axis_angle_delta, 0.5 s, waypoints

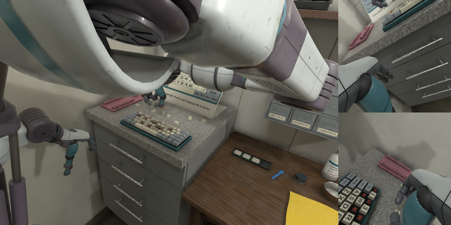R 603 31 923, -2 -4 -100, 31 95 -4, 9, tips 24 37 133, 26 79 135, 9 54 92. L 293 200 782, 2 2 -100, -100 1 -2, 119, tips 22 14 152, 30 -130 154, 6 -130 154. Base. Camera -162 -305 1332, 84 28 -47, 35 -93 7

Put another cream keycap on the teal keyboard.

right position: 3.5 1.3 -0.9; rotation: 0.84 -0.54 0.03 2.3; thumb: 0.0 0.0 0.0; index: 0.0 0.0 0.0; middle: 0.0 0.0 0.0
left position: -0.1 0.0 0.0; rotation: -0.95 -0.28 -0.13 0.1; thumb: 0.0 0.0 0.0; middle: 0.0 0.0 0.0
base: 0.0 0.0 0.0
